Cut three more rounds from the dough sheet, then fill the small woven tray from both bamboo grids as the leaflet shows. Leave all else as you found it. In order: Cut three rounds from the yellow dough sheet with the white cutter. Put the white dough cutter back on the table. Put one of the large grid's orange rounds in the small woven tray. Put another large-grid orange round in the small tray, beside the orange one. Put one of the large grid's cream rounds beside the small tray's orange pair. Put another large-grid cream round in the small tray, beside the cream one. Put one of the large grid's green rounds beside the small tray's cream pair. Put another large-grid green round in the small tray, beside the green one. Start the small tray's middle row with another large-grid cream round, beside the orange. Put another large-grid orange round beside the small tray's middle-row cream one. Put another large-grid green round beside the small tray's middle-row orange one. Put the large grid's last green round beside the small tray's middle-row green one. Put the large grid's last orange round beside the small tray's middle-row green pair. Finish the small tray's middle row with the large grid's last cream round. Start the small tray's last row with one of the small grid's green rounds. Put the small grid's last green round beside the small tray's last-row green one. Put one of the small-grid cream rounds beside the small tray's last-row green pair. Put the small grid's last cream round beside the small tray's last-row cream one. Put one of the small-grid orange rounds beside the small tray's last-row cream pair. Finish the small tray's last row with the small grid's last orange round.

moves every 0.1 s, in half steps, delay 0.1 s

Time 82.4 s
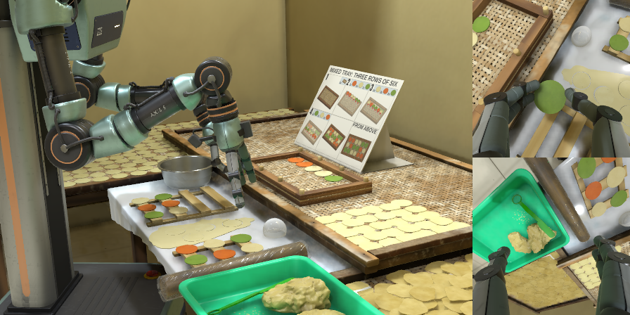C516 R499606573520598498511500599126t500425646i512574647m488574647e415581579 L500631693544586477438511422042t500530645i512474646m488466647e398579718

L604490499500496500500
L604492499500496500500
L600496497500496500500
L603498496501496498500
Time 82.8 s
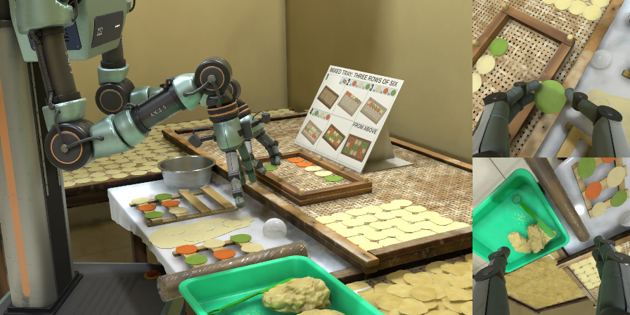C516 R499606573520598498511500599126t500425646i512574647m488574647e415581579 L522630693545587478440510420042t500530645i512474646m488466647e420581715

L604502499501496498500
L604504499501496498500
L602506498500496500500
L600510497500496500500
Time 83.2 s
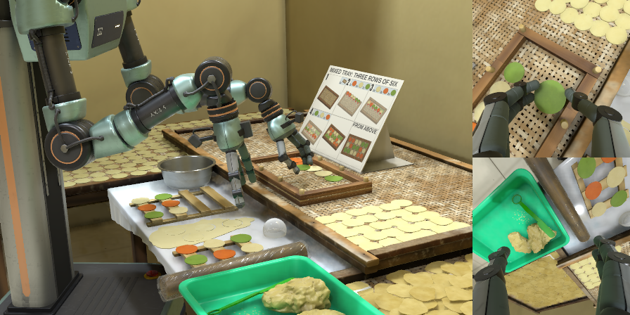C516 R499606573520598498511500599126t500425646i512574647m488574647e414581579 L545631692545587479443511419042t500530645i512474646m488466647e442578711

L588514499
L581514499501498498500
L562520500
L544522499
